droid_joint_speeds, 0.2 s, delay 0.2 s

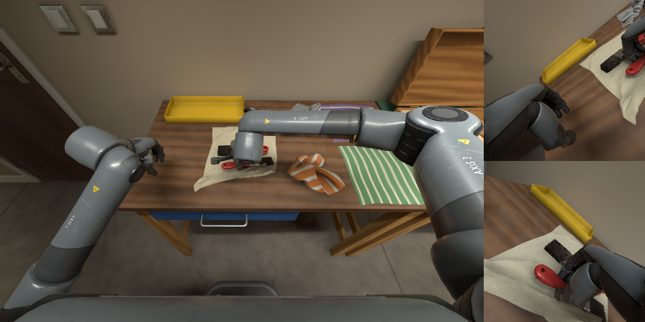R joints 75 42 -82 99 -137 65 -102, 541 15 877, 2 0 -100, 99 13 2, 17, tips 16 28 124, 25 61 125, 6 62 124, -14 65 120. L joints -4 37 -8 138 22 -88 31, 472 269 952, 0 0 -100, -100 -1 0, 35, tips 17 -21 124, 26 -72 125, 6 -73 125, -15 -73 121. Torso joints 668. Base. Head 0 52. Camera 125 0 1416, 62 0 -79, 0 -100 0

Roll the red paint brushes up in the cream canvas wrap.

[0.07, 0.00, 0.05, 0.00, 0.09, 0.09, 0.00, 0.98, 0.000, 0.000, 0.000, 0.000, 0.000, 0.000, 0.000, 0.000, 0.000, 0.000, 0.000, 0.000, 0.00, 0.00, 0.00, 0.00, 0.00, 0.00, 0.00, 0.63, 0.000, 0.000, 0.000, 0.000, 0.000, 0.000, 0.000, 0.000, 0.000, 0.000, 0.000, 0.000, 0.000, 0.000, 0.000, 0.00, 0.00, 0.00]
